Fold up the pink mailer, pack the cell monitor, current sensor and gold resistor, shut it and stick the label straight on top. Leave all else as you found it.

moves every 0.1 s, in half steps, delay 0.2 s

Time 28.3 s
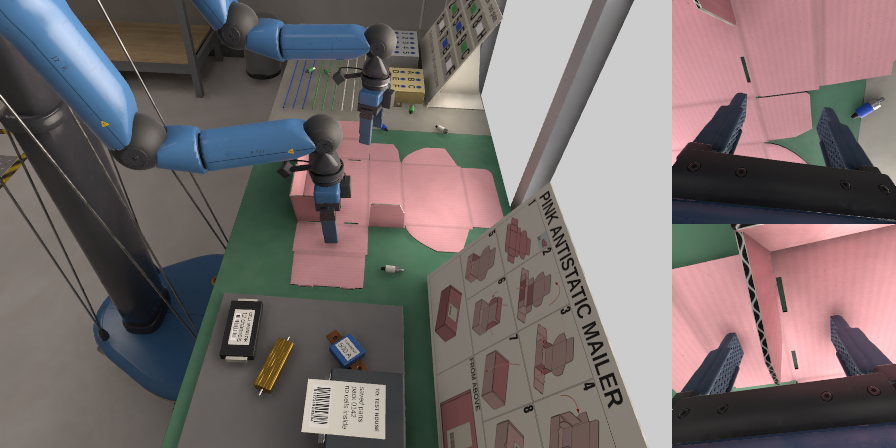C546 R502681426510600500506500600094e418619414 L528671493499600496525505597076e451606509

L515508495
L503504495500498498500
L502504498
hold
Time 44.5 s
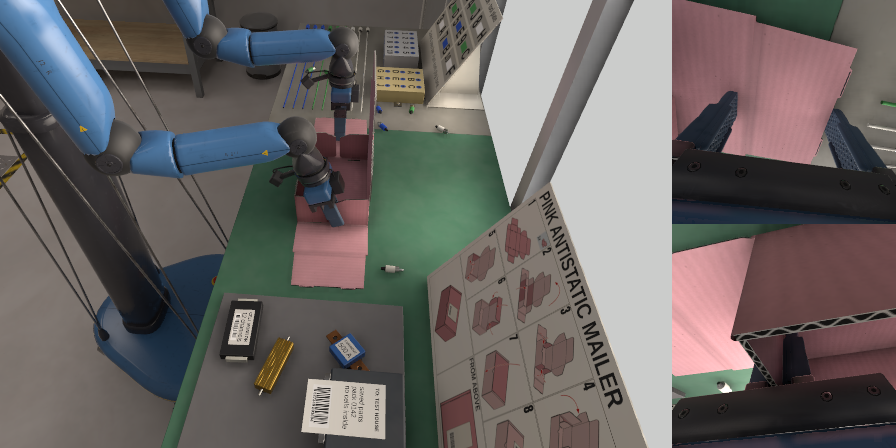C546 R504680427535594498505500600007e406622413 L506678514500600498505502600094e427619517

L502464467484502501500
L501462461478502502500
L501464457476500502500
L502470455474500503500
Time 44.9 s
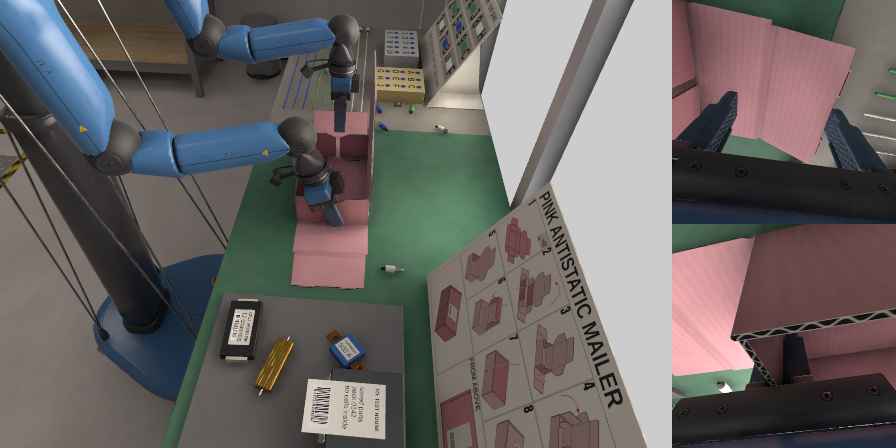C546 R504680427535594498505500600007e406622413 L506669511500600493505507600094e427619517

L502478455470502503500
L501486459470502503500
L503498473478500502500
L503508485
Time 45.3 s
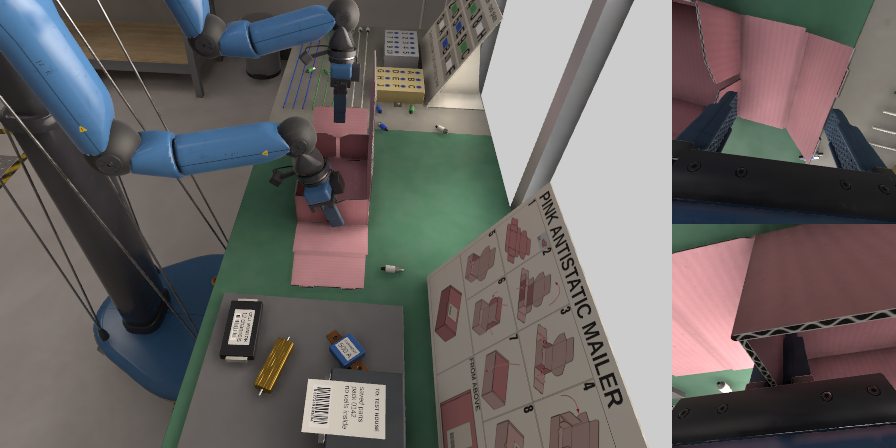C546 R504680427535594498505500600007e406622413 L505661504499597477505523597094e428618518

hold
hold
L502492475488502502500
L501472457484502503500
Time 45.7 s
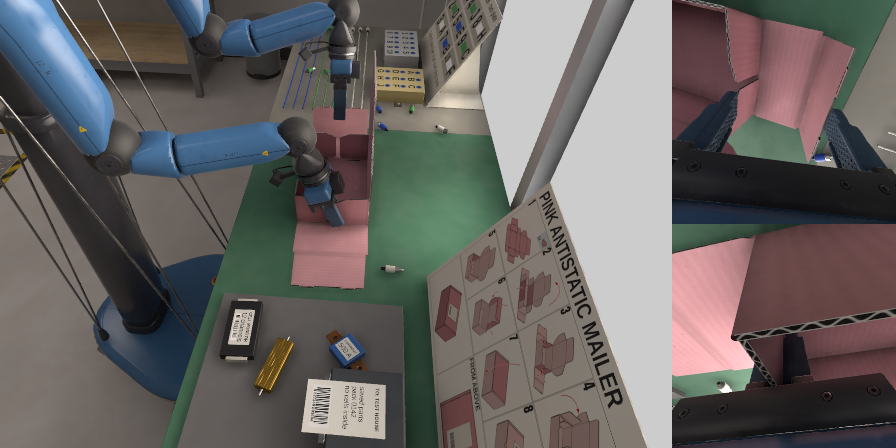C546 R504680427535594498505500600007e406622413 L505660502499596472505528596094e428618518

L502458453484500503500
L502452453486500500500
L502460441484500501500
L502476433482500501500
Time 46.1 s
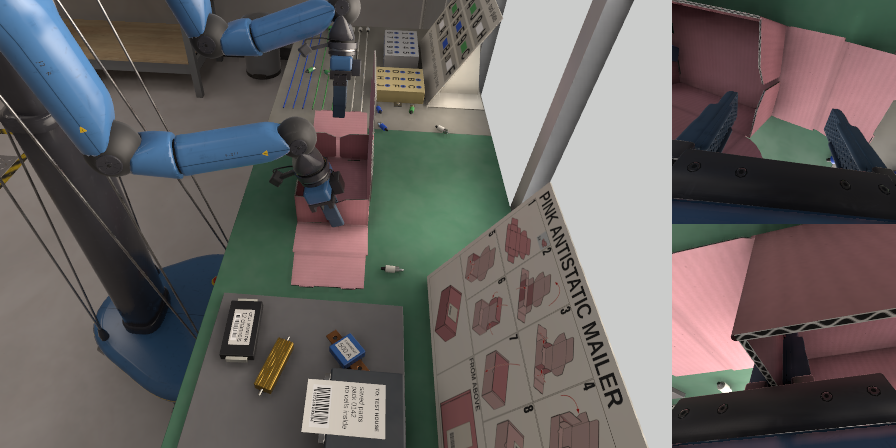C546 R504680427535594498505500600007e406622413 L505652494498593464505536593094e429618517

L503518451479500498500
L504562479477500494500
L504588497477500494500
L505592503481500493500
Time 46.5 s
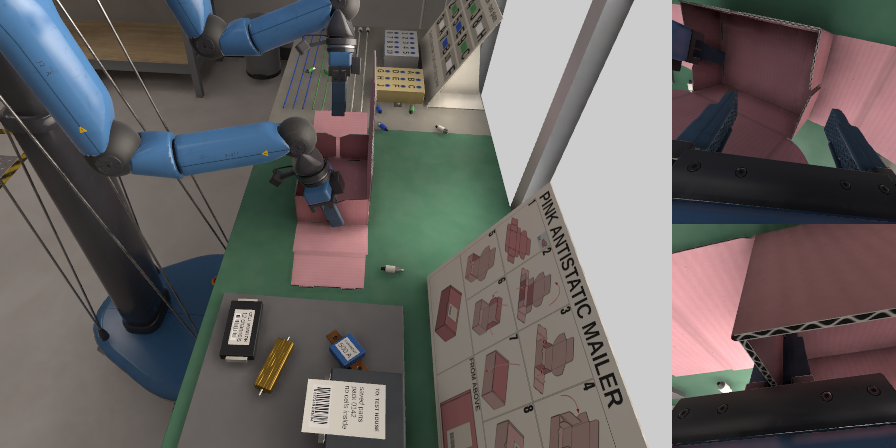C546 R504680427535594498505500600007e406622413 L504652482499587451506549587094e427619516

L504574499486500492500
L506548497
L504522497498500498500
L504502501
